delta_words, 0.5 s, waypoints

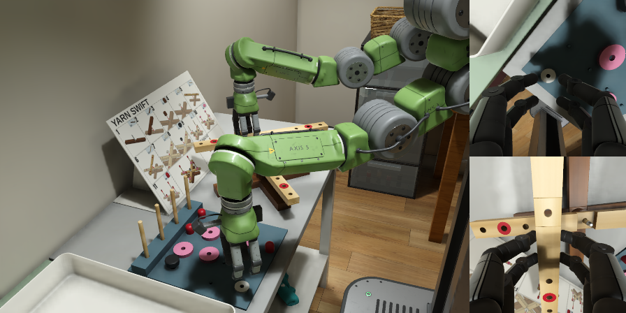R 5 578 1130, 0 100 0, 27 0 -96, 25, tips 19 -19 146, 18 22 146, -18 22 146, -18 -19 146. L -20 627 649, 0 100 0, -31 0 95, 27, tips 19 22 147, 18 -22 147, -18 -21 147, -18 21 147. Base. Camera 703, -3 49 87, 100 5 0

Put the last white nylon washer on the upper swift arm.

R left 15 up 7 near 47 ccw 4 close 14t500533482i500455473m500456473r500543473 L right 0 close 1t500500500i500500500m500500500r500500500 B500500500
